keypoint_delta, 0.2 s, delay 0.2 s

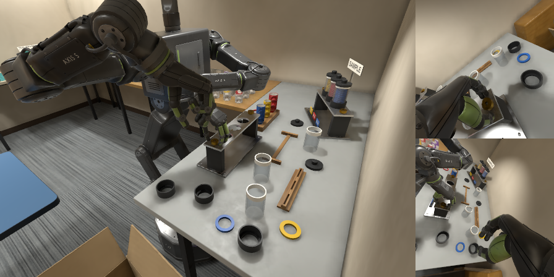R -45 211 419, -1 100 0, 89 1 46, 18, tips 15 30 124, 24 63 125, 6 63 125, -10 40 66, -21 39 60. L 2 426 676, 0 100 0, -83 0 55, 40, tips 15 -19 124, 23 -74 125, 7 -74 126, -10 -40 66, -21 -39 60. Base. Camera 573, -3 53 85, 100 6 0

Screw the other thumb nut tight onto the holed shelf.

R500500499503500503495500499t500500500i500500500m500500500r500500500l500500500 L500500499507500496491500506t500495500i500505500m500506500r500500500l500500500 B500500500
